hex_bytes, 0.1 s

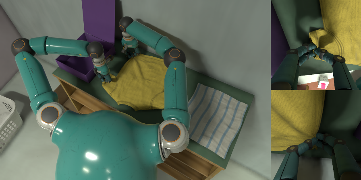R -70 893 829, 4 100 6, -93 1 38, 0, tips 0 -4 141, 12 8 144, -12 5 144. L -207 893 661, 3 100 3, 72 0 -69, 0, tips 0 4 141, 12 -7 145, -12 -7 144. Base. Camera 1758, -5 83 55, 100 6 0

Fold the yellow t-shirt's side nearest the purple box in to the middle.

7FF7FB7FA800800800FFF800800800800800800800800800800800800800800800FFF800800800800800800800800800800800800
